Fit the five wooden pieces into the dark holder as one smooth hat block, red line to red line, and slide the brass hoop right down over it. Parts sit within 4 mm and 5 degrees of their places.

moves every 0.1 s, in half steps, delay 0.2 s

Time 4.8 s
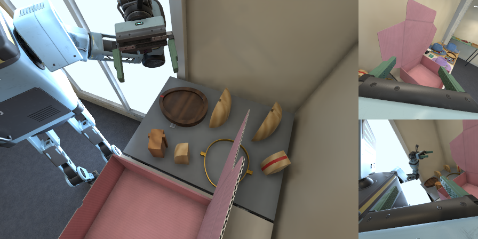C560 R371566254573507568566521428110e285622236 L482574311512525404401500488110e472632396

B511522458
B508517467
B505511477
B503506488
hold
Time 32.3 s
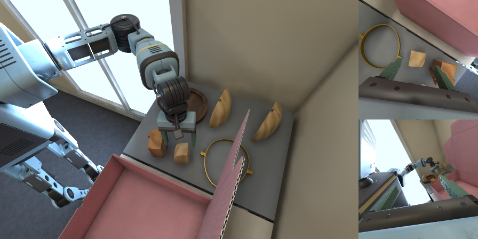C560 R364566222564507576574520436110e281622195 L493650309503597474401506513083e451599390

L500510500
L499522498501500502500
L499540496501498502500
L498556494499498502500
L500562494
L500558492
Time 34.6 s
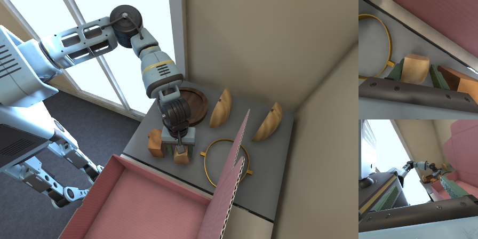C560 R364566222564507576574520436110e281622194 L493671306502596474401505512055e455590383

L500496500500500500490
L500488500500500500490
L502474499500498500500
L502460501500496500500
L504450507500488500500e484536525
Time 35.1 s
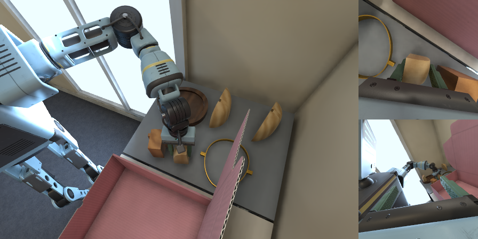C560 R364566222564507576574520436110e281622194 L493668306502597474401505511055e455591385

L507452517500476500500e481548528
L510464526500462500500e477554527
L512484536502448499500e474558526
L515490537499442498500
L516498541502440499500
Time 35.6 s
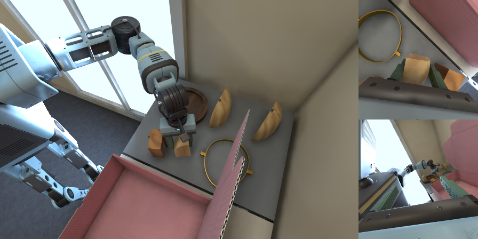C560 R364566222564507576574520436110e281622195 L495658312509596475402505483055e449605392

L516496541500440500500
L514496542500440500500
L514498542500440500500
L514496542500440500500
L514496542500440500500
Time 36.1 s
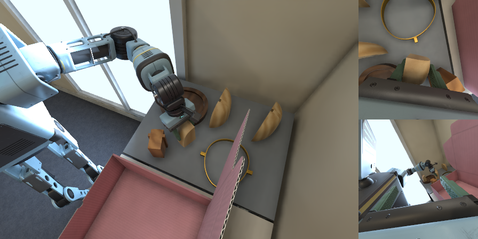C560 R364566222564507576574520436110e281622194 L499657323521596484427505432055e443614396

L514498542502440499500
L513498540502440499500
L513498540500440500500
L514498542500440500500
L514498542500440500500
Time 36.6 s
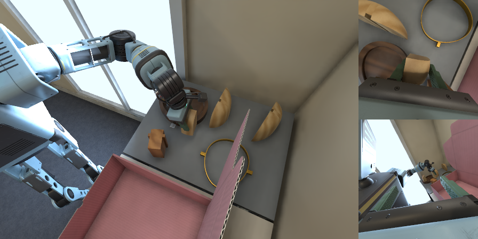C560 R364566222564507576574520436110e281622194 L503657335527596498476505403055e441617397

L513498540500440500500
L511498540500440500500
L512498542500440500500
L511498540500440500500
L511498540502440499500e507490496
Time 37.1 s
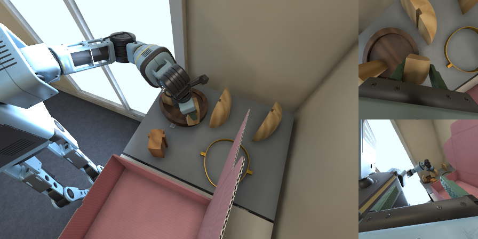C560 R364566222564507576574520436110e281622194 L506656346524596513533504406055e441618396

L513496540502440499500e509488495
L511498540500442500500e509488495
L511500540500444500500e508480500
L510502535500452500500e508478500
L507512525500462500500
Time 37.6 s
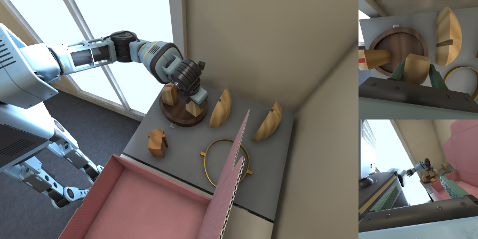C560 R364566222565507576574520436110e281622194 L510656358514596523578504438055e443615395

L504518515500476500500
L502520508500488500500
L501520502
L500514500
L500506500
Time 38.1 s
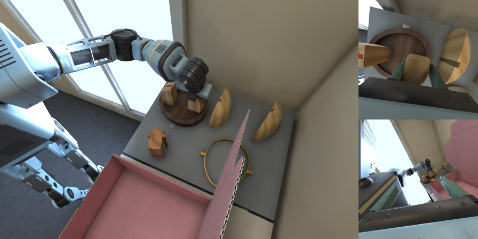C560 R364566222564507576574520436110e281622195 L511660362508596526590504456055e444614395

L500502500
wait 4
L498500501
L499500502500498500500
L499502504499498498500
L499506504
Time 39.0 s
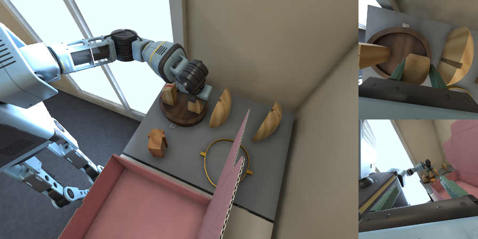C560 R364566222564507576574520436110e281622195 L511662362508596526589504456055e444615395

L499510502
L498510501
L500510500
L500510500
L500508500
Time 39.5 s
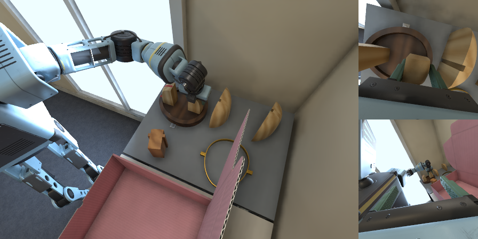C560 R364566222564507576574520436110e281622195 L511664363509596525590503456055e443616395

L500508500
L500506500
hold
hold
L500502500500500500514
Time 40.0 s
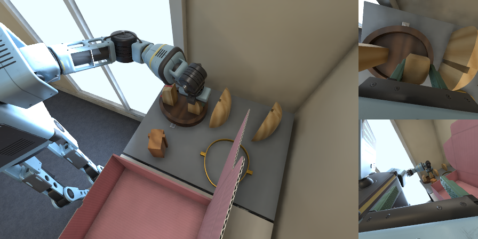C560 R364566222564506576574520436110e281622195 L511666363509596525590503456055e443616395

hold
hold
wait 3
L500494500
L500486500
L500468500
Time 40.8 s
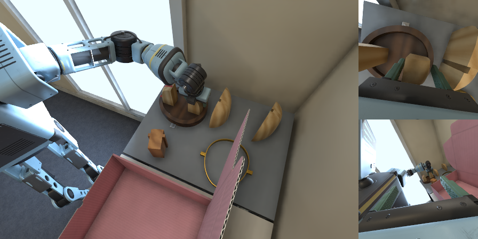C560 R364566222564507576574520436110e281622195 L511666363509596526590503456069e443616395

L500448500
L496430495502502499500
L493422490501508498500e507470504
L485426471503520495500e504470507
L474434453504530493500e506480500
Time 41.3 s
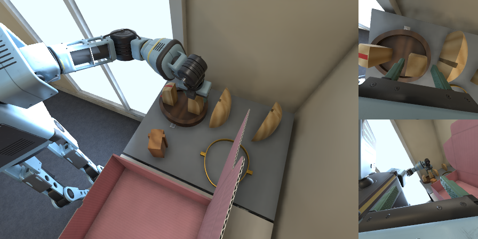C560 R364566222564507576574520436110e281622195 L510653362510596526589503455069e444612396

L464448433506540492500
L458458418507550490500
L454464411507556488500
L451466410507556488500
L451466408507556488500
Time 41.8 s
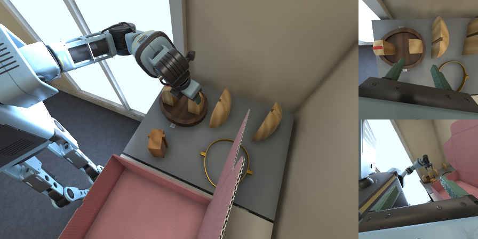C560 R364566222564506576574520436110e281622194 L501637345527593524567499425069e446607395

L450466406505556488500
L450466404505556488500
L450466404503556489500
L449466402501556489500
L449466402497556488500
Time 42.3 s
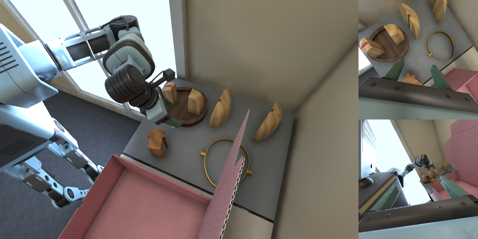C560 R364566222564507576574520436110e281622194 L487628319548587509519500402069e452595389

L449466400494556487500
L447464401492556488500
L446464399490556488500
L444464399490556488500
L445464401492556488500e507452459
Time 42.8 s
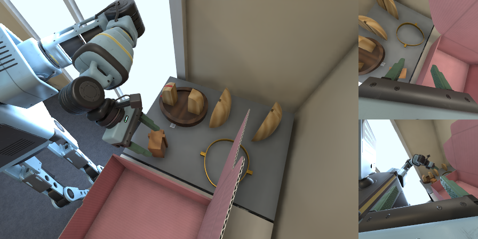C560 R364566222564507576574520436110e281622194 L472619292555581479467498406069e456578379

L445464403492556488500e505458459
L450466410491550490500e504464462
L456470425491542492500
L469480449495530495500
L483488469497518497500
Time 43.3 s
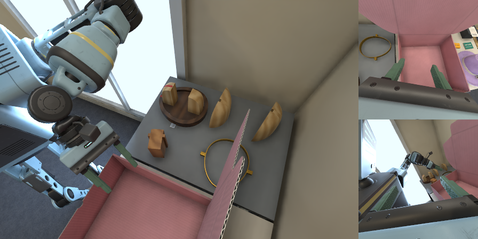C560 R364566222564507576574520436110e281622194 L457610267546573449426499433069e457566368

L494492485498510499500
hold
hold
hold
L499500498
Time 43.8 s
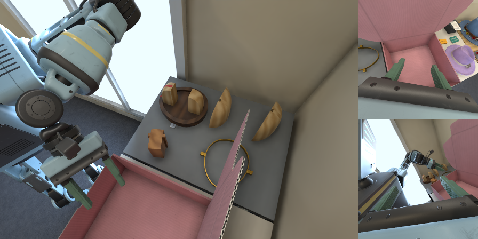C560 R364566222564507576574520436110e281622195 L454607261540571442418500443069e457565366

Le493482498
L499500498e485462498
L498500499e481454499
Le479452498
L498502499e476448496
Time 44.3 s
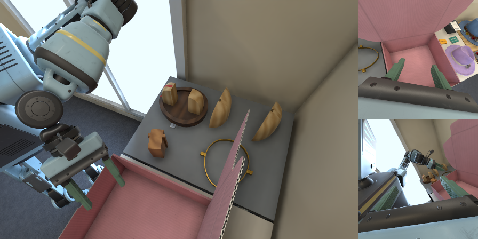C560 R364566222564507576574520436110e281622194 L454607261541571442418500443069e455558366

L498502499e471444494
L498502499e466442491
Le461440488
L498500501502502501500e458440485
L498500501e455440482
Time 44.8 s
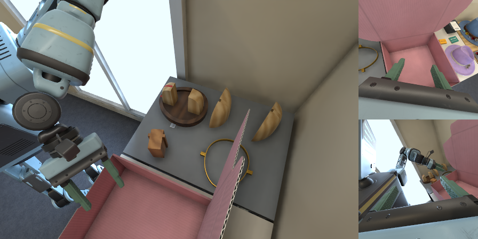C560 R364566222564507576574521436110e281622194 L454607261541570442418500442069e446543364

L499502498e454442478
Le468464484
L500500500
hold
hold
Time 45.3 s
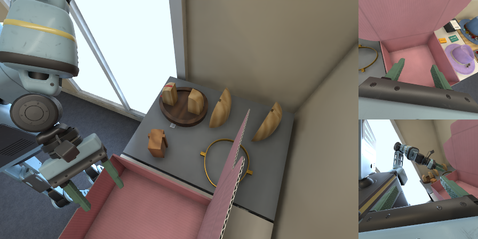C560 R364566222564506576574521436110e281622194 L454607261540571442418500443069e437531360

hold
L509500508500496500500e510510512
L521500523501490502506e521528529
L542500544503482503500e529546550
L559502562505474505505e518542555
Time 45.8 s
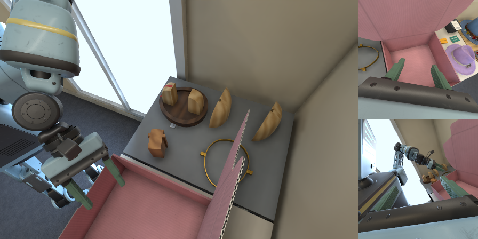C560 R363566222565506576574520436110e281622195 L456607263542571444420500440075e440534363

L572502577508466506500
L578502586509462508500
L581504589507460509500e487516549
L585506592507458509500e484510538
L585508592507456509500e487506529
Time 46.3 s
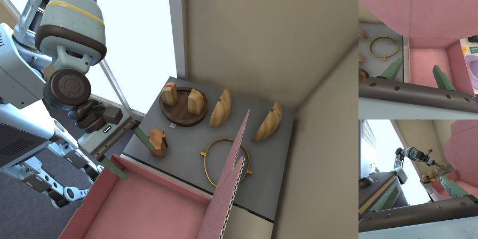C560 R364566222565506576574520436110e281622195 L476608285552577463443499418080e440543379

L583512593507456510500e491504519
L582514591507454510500
L582520591505452511500
L581524589504450513500
L581530589502448514500
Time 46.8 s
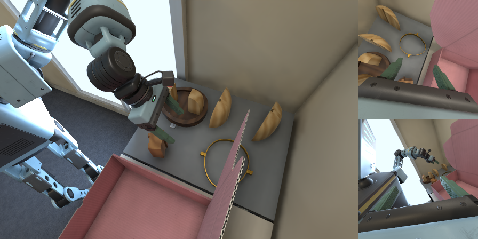C560 R364566222565506576574520436110e281622195 L498611311553584489482499402080e439545384

L578536586502444514500
L575542583500442515500
L570550578498442513500
L566556573496442514500
L562562565496442514500
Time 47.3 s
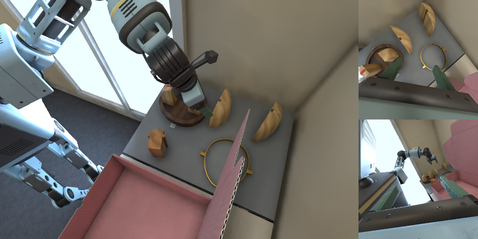C560 R364566222565507576574520436110e281622195 L519622334540591513534499406080e446552381

L557566561493442512500
L548566553493446510500
L542564546494452508500
L536562538493458506500
L527560530495466504500
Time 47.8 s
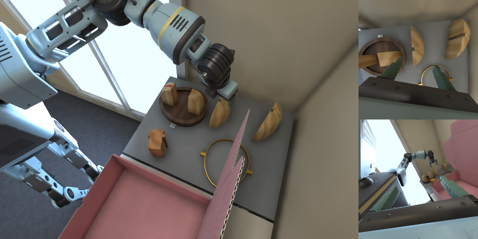C560 R364566222565507576574520436110e281622195 L533639349520596522576499435080e457567371

L518548520497478503500
L509530510498490501500
L503516503
L501508502500500500500
hold
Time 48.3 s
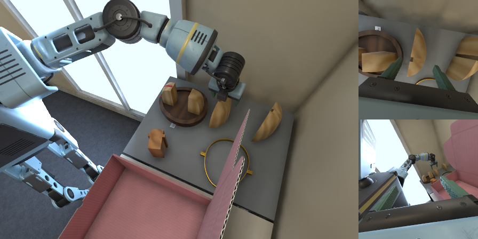C560 R364566222565507576574520436110e281622195 L538650353514597521586499450080e461574365

hold
hold
hold
L501514502
L503528503499500498500
L505548505
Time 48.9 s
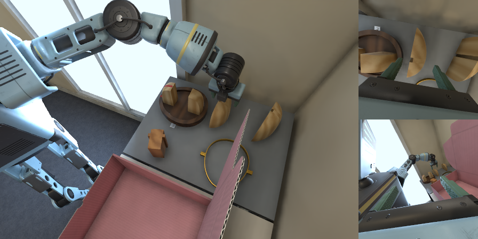C560 R364566222564506576574520436110e281622195 L538652353513597521586499449080e461575364

L506562507499498498500
L507560509
L504546507
L502530506
L501518504
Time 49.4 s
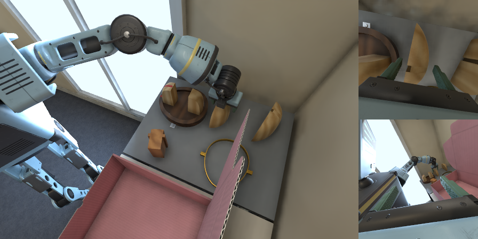C560 R364566222565507576574520436110e281622195 L540666355514597521587498450080e463582361

hold
hold
hold
L500500500500500500485
hold
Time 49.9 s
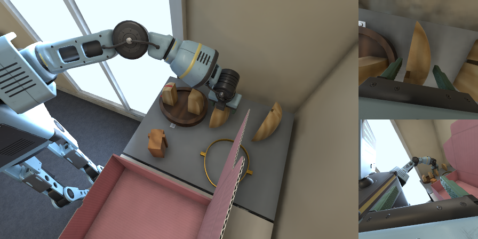C560 R364566222564507576574520436110e281622195 L540668355515597521586498450080e463584360

hold
hold
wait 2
L500500500500500500460
L500500500500500500460
L500500500500500500460
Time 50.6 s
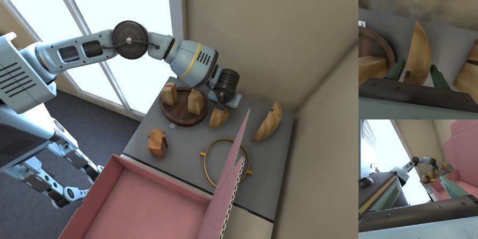C560 R364566222564507576574520436110e281622195 L540669355514597521586498450060e463584360

L500500500500500500490
L500496500500500500490
L500490500500500500490
L498476501
L497458503500496500500
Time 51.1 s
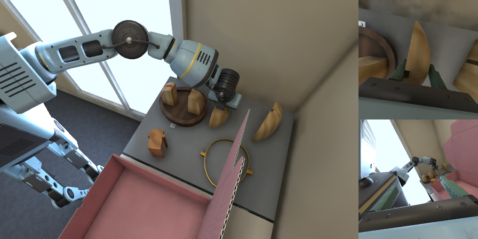C560 R364566222564507576574520436110e281622195 L540668355515597521586498450052e463583360

L498446513500488500500
L496446528500476500500
L492456546500464500500
L490470559502452501500
L485480563502444501500
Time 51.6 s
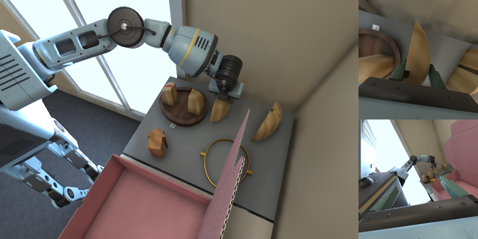C560 R364566222564506576574520436110e281622195 L539655362511597522594497466052e461578366

L478484560500442500500e495506526
L471484552500442500500e491504534
L465486545501442502500
L459486539501442502500
L457486531501442502500
